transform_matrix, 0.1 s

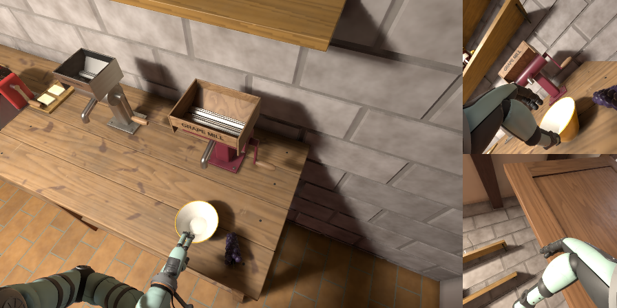R 312 -88 631, 23 97 -5, 89 -19 42, 81, tips 13 -10 103, 18 89 104, 3 90 105. L 369 298 117, 35 42 -84, -49 -68 -55, 55, tips 13 -6 105, 18 -73 106, 4 -73 105. Camera 420 69 908, 20 51 -84, 92 -39 -2
right matrix: -0.396 0.888 0.234 0.312 0.140 -0.194 0.971 -0.088 0.908 0.417 -0.047 0.631; gripper: 0.081; thumb: 0.013 -0.010 0.103; index: 0.018 0.089 0.104; middle: 0.003 0.090 0.105
left matrix: 0.797 -0.492 0.349 0.369 -0.603 -0.678 0.420 0.298 0.030 -0.545 -0.838 0.117; gripper: 0.055; thumb: 0.013 -0.006 0.105; index: 0.018 -0.073 0.106; middle: 0.004 -0.073 0.105

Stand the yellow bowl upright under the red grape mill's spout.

right matrix: -0.396 0.888 0.235 0.313 0.140 -0.194 0.971 -0.088 0.907 0.418 -0.047 0.631
left matrix: 0.801 -0.503 0.325 0.361 -0.599 -0.671 0.436 0.301 -0.001 -0.544 -0.839 0.112
